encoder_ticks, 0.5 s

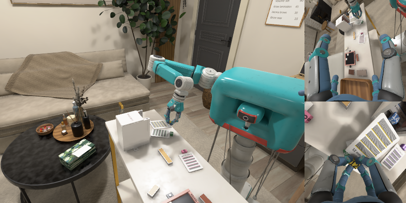R joints 80 83 -65 141 -95 88 11, 360 -296 76, 26 -11 -96, -41 -91 0, 17, tips 0 -16 122, 9 0 122, 0 15 123, -14 0 123. L joints 70 65 -7 109 -60 89 -100, 388 194 349, 16 -77 -61, -98 -17 -5, 126, tips 0 73 123, 73 0 123, 0 -73 123, -73 0 123. Torso joints 363. Base. Camera 964 146 599, -64 -60 -48, -69 72 1
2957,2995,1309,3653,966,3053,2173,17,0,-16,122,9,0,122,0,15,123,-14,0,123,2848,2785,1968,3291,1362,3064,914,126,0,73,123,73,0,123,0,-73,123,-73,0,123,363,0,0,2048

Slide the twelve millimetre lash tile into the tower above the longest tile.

2934,3047,1316,3652,968,3013,2062,3,0,9,105,-25,0,92,0,-21,93,24,0,90,2848,2785,1967,3291,1362,3064,914,126,0,73,123,73,0,123,0,-73,123,-73,0,123,363,0,0,2048
